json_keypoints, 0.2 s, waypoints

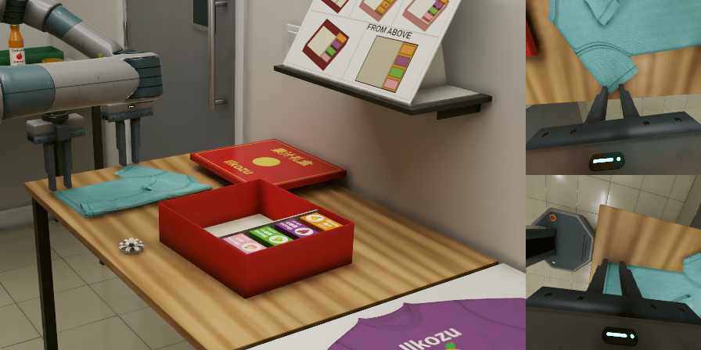R 436 142 23, 0 0 -100, 100 7 0, 28. L 659 227 24, 0 0 -100, -100 -7 0, 26. Base. Camera -193 -1679 714, 53 78 -33, 83 -55 2
{"right": {"points": [435.6, 142.7, 143.1, 412.2, 140.6, 23.0, 459.9, 143.9, 23.1]}, "left": {"points": [658.9, 226.7, 144.2, 635.8, 224.9, 24.2, 681.9, 228.2, 24.2]}, "base": [0.0, 0.0, 0.000]}

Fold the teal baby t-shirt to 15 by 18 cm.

{"right": {"points": [435.2, 142.6, 134.1, 411.4, 139.8, 14.1, 459.0, 143.1, 14.1]}, "left": {"points": [660.2, 225.2, 132.7, 637.2, 222.4, 12.7, 683.3, 225.7, 12.7]}, "base": [0.0, -0.1, 0.000]}
